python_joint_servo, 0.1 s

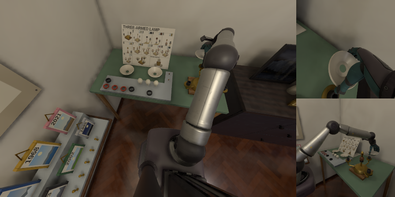R joints 9 51 -19 53 34 45 -33, 757 -167 916, 0 0 -100, 100 -1 0, 96, tips 15 -20 118, 21 112 120, 4 104 125, -12 106 121, -28 103 103. Torso joints 558. Base. Camera 9 163 1426, 49 7 -87, 14 -99 0
arm.servo_j([0.153, 0.883, -0.326, 0.925, 0.598, 0.786, -0.580])
arm.gripper.move(0.096)
arm.move_thumb(0.015, -0.020, 0.118)
arm.move_index(0.021, 0.112, 0.120)
arm.move_middle(0.004, 0.104, 0.125)
arm.move_ring(-0.012, 0.106, 0.121)
arm.move_little(-0.028, 0.103, 0.103)
torso.move(0.558)
base.move(0.000, 0.000, 0.000)

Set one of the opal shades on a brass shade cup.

arm.servo_j([0.184, 0.698, -0.288, 1.156, 0.621, 0.773, -0.737])
arm.move_thumb(0.013, -0.012, 0.120)
arm.move_index(0.021, 0.104, 0.122)
arm.move_middle(0.005, 0.098, 0.126)
arm.move_ring(-0.012, 0.102, 0.122)
